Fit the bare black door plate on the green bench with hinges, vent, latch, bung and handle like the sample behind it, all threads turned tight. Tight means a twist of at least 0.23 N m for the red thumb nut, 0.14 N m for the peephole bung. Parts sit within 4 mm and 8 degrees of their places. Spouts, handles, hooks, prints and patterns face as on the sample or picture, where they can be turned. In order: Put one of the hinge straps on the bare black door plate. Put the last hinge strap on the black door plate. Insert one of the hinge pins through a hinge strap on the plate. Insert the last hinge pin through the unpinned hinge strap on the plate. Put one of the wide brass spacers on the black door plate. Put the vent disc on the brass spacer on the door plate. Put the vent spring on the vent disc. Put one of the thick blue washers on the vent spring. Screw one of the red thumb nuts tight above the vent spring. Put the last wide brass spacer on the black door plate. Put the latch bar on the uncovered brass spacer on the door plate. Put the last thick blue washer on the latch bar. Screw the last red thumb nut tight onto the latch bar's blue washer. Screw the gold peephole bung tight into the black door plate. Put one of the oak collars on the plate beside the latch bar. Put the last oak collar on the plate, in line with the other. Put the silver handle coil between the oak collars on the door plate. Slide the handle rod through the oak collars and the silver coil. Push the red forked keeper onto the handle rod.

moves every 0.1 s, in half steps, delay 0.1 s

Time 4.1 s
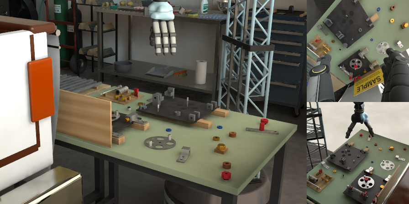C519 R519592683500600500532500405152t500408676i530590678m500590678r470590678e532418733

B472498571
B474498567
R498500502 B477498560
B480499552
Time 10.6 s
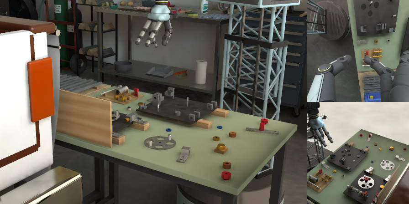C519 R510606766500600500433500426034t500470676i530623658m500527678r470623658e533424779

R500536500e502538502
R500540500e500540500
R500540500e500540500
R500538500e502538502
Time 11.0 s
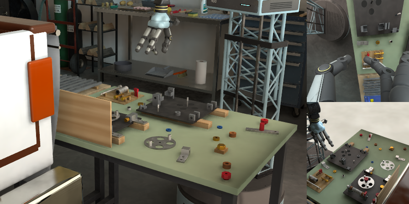C519 R510614766500600500433500426034t500470676i530623658m500527678r470623658e534433779

R500540500e500540500
R500542500e500542500
R500542500e500542500
R500540500e502540500
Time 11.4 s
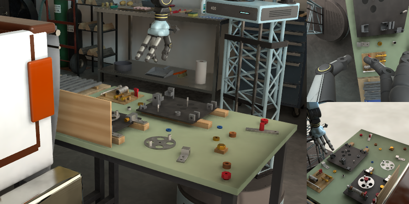C519 R510623766500600500433500426034t500470676i530623658m500527678r470623658e534442779

R500540500e500542500
R500540500e500540502
R500540500e500540500
R500538502e502538500
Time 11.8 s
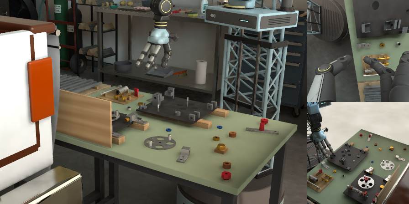C519 R510632766500600500433500426034t500470676i530623658m500527678r470623658e534451779

R500538500e502540500
R500542500e500542500
R500544500e498544500
R500542500e498542500
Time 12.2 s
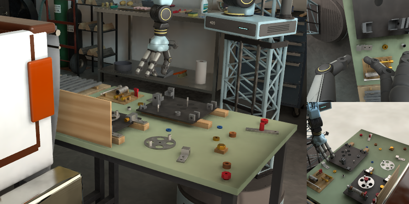C519 R510641766500600500433500426034t500470676i530623658m500527678r470623658e534460779

R500538500e502538500
R500540500e502540500
R500542500e500542500
R500540500e500540502
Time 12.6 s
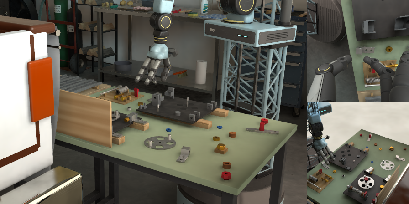C519 R510650766500600500433500426034t500470676i530623658m500527678r470623658e534469779

R500534500e504536504
R500526500e510528506
R500518500e508520504
R502510502e502510500
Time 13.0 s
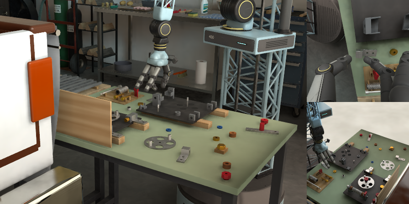C519 R510657766500600500433500426034t500470676i530623658m500527678r470623658e535475780

Re498502498
hold
hold
hold
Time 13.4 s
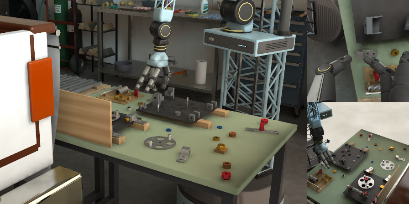C519 R510658766500600500433500426034t500470676i530623658m500527678r470623658e535476780

R498506498
R496514496498498500500
R496522496
R496526498500498500500
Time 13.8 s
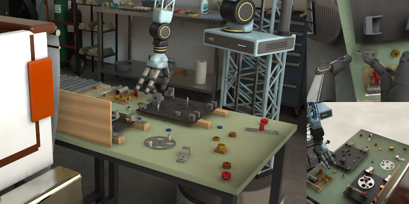C519 R510661765500600500434500425034t500470676i530623658m500527678r470623658e532478779

R498526498
R500522498
R500514500
R500510502
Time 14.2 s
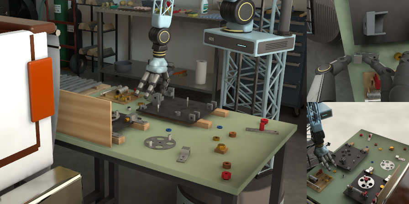C519 R510665765500600500434500425034t500470676i530623658m500527678r470623658e529482777

hold
hold
hold
Rt500504500m500497500
Rt500505500m500495500
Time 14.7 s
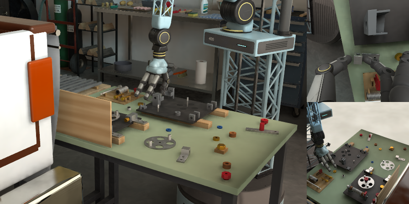C519 R510666765500600500434500425033t500471676i530623658m500527678r470623658e529482777

Rt500505500
Rt500505500m500495500
Rt500505500m500495500
Rt500502500m500495500
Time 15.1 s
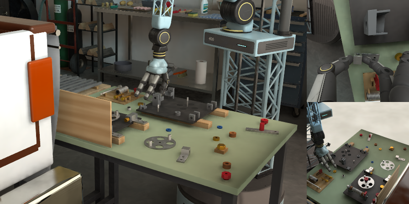C519 R510666765500600500434500425022t500476676i530623658m500521678r470623658e529482777

Rm500499500
Rt500508497i500499500m500489496r500499500
Rt500515494i500496503m500479491r500496503
Rt500520492i500493506m500472487r500493506
Ri500493505r500493505
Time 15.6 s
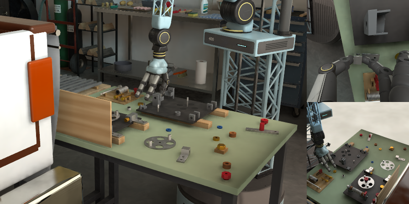C519 R510666765500600500434500425018t500478676i530616664m500519677r470616665e529482777

Ri500495504r500495504
Ri500495503r500495503
Ri500494504r500494504
hold
R500496500i500494504r500494504
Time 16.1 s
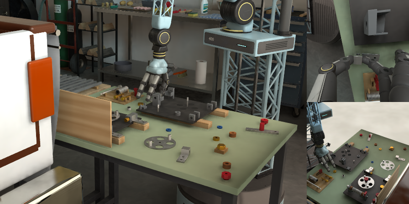C519 R510666765500600500434500425018t500478675i530608670m500519677r470608670e529482777

R500492500
R500482498
R502470498500498500500
R504456496498490500500
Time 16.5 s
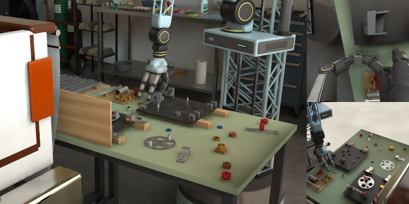C519 R510663765500600500434500425018t500478675i530604673m500519677r470604673e531479778

R508444492498482498500
R514440488498476498500
R524440481498468498500
R533444475498464496500
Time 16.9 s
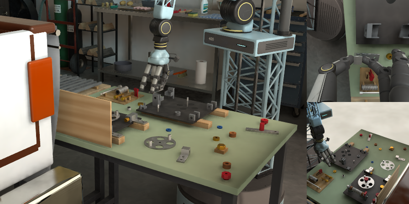C519 R512651763501600499447499415018t500478675i530603673m500519677r470603673e540469785

R537450469498464496500
R539458463498464496500
R543464459500464496500
R547470459500462494500
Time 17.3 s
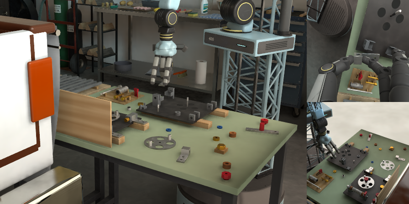C519 R521641755504600498472499404018t500478675i530603673m500519677r470603673e549463788

R549474457498462494500
R549478457498464496500
R551484455500464496500e520494486
R553488453500464494500e514498480
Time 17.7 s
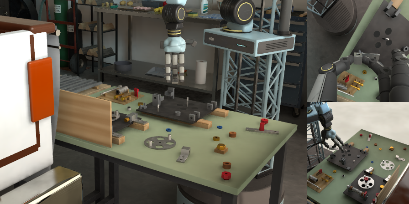C519 R532635746507600500500500400018t500478675i530603673m500519677r470603673e554461787

R551492453500464494500e508500482
R551496455500464496500
R551500453500464496500
R553504453500464496500
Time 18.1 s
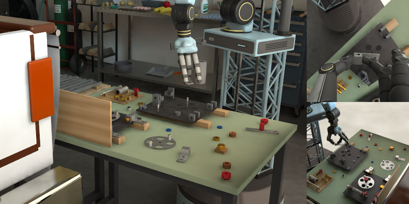C519 R543634736510599503528500404018t500478675i530603673m500519677r470603673e556462782

R551508453500464496500
R551512455500464496500
R551518455502464496500
R549524457502464496500
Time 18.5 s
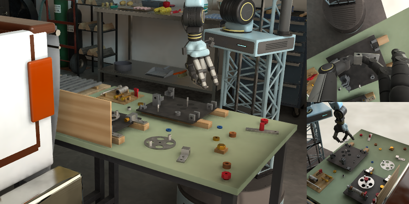C519 R555636726511599507553500415018t500478675i530603673m500519677r470603673e555465773

R545530459500464496500
R541536463500464496500
R537542467502464496500
R531540475502468498500
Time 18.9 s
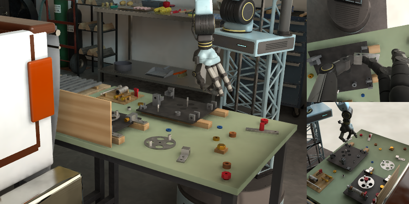C519 R565644717511599512575499433018t500478675i530603673m500519677r470603673e553473760

R520534482500478498500
R512522490500486498500
R504510496500492500500
hold
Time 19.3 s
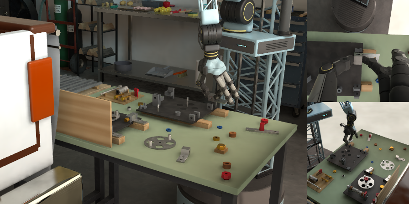C519 R569651714510598515584499446018t500478675i530603673m500519677r470603673e552478754

hold
hold
hold
hold
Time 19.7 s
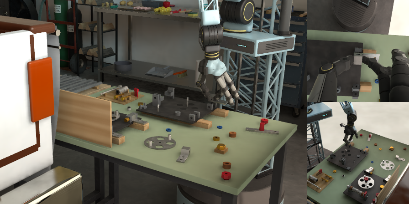C519 R569651714510598514584500446018t500478675i530603673m500519677r470603673e552478754

hold
R500502500
R500506498498500498500
R500508498
R500510500498500498500
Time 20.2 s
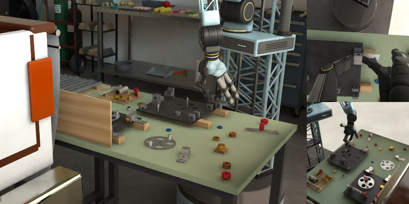C519 R569652714510599514584499446018t500478675i530603673m500519677r470603673e551479753

R500508500
R498506498
R498504498498500500500
R500504500496500502500
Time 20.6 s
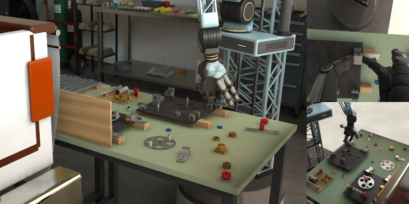C519 R569654713511599513584498446018t500478675i530603673m500519677r470603673e550480752

R500504502492500504500
R502506504490500506500
R504508504486500510500
R504510504486500510500
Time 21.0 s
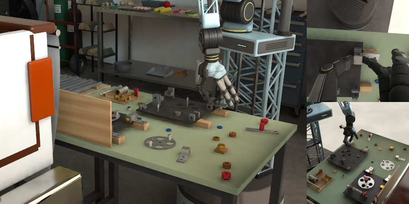C519 R569655714508599507584497446018t500478675i530603673m500519677r470603673e557478751

R504514504488500508500
R500516504492500506500
R500514504
R500510502
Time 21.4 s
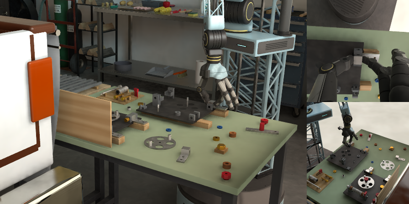C519 R569659715502600499585497447018t500478675i530603673m500519677r470603673e565477745

hold
hold
R500500502
hold
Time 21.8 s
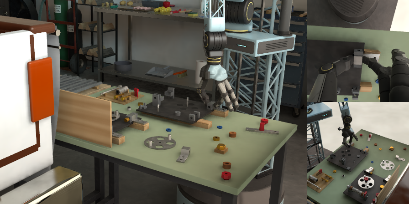C519 R569660715502600499585498447018t500478675i530603673m500519677r470603673e565478745

Rt500514495i500501499m500479491r500501499
Rt500505499i500501500m500492498r500501500
Rt500499500i500501500m500500501r500501500
Ri500499500m500501500r500499500
R500502500
Rt500499499i500501499m500501499r500501499
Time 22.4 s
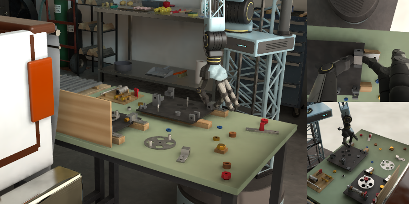C519 R569660715502600499585498447022t500476676i530602674m500521678r470602674e565478745

Rt500497500i500506497m500502500r500506497
Rt500494500i500515491m500505500r500508495
Ri500511493m500506500r500515490
Ri500514490m500507500r500518487
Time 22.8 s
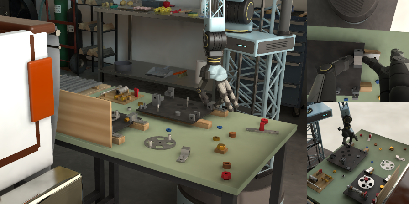C519 R569660715502600499585498447027t500473676i530607671m500524677r470604673e565478745

R500498500m500506501
R500490500i500508494r500509493
R498478496i500506495m500500501r500506495
R494470482498506500500i500506495m500498500r500504496
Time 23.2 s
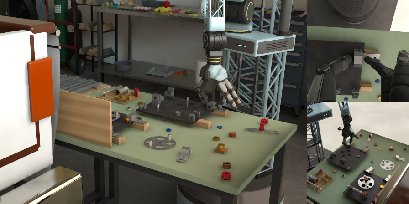C519 R569658715502600499585498447036t500471676i530618663m500530678r470621661e565476747

R487468466500514500500r500503497
R479474441500522500500i500504496m500498500r500503497
R474482421500528500500r500505496
R470490411500530500500i500502498
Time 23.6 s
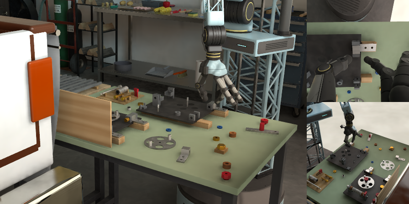C519 R566652705502600498577498437034t500470676i530622659m500528678r470621660e562476750

R470494407500532500500i500505496r500503497
R468494407500532500500
R468496407500532500500i500503497
R468498407500532502500
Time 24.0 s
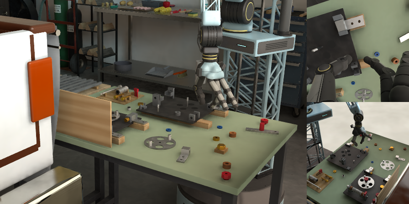C519 R559651685502600499560498420034t500470676i530625657m500527678r470625657e560482743

R468500407500532502500
R470498405498532500500
R468500405498532500500
R468502407498532502500
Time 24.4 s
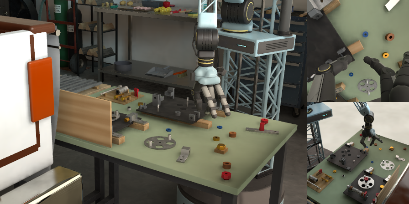C519 R552650664502600499538499407034t500470676i530625657m500527678r470625657e560490734

R470502407500532502500
R470502407500532502500
R466504407498532502500
R468504405498532500500
